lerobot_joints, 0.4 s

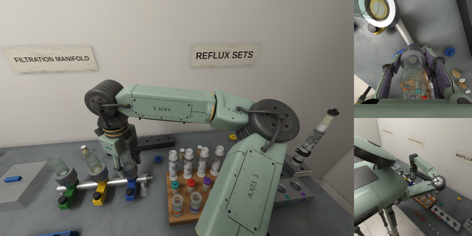R joints 48 112 -67 125 -59 95 21, 545 130 973, 0 0 -100, 89 -46 0, 51. Torso joints 605. Base. Camera 244 -7 1354, 83 -7 -55, -8 -100 0
{"j1.pos": 47.5, "j2.pos": 111.8, "j3.pos": -67.0, "j4.pos": 124.9, "j5.pos": -59.3, "j6.pos": 94.9, "j7.pos": 20.8, "grip.pos": 42, "t1.pos": 604.9, "forward.pos": 0.0, "left.pos": 0.0, "turn_left.pos": 0.0}

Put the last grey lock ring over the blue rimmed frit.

{"j1.pos": 47.5, "j2.pos": 112.0, "j3.pos": -67.3, "j4.pos": 124.9, "j5.pos": -59.2, "j6.pos": 94.8, "j7.pos": 72.9, "grip.pos": 31, "t1.pos": 604.6, "forward.pos": 0.0, "left.pos": 0.1, "turn_left.pos": 0.0}
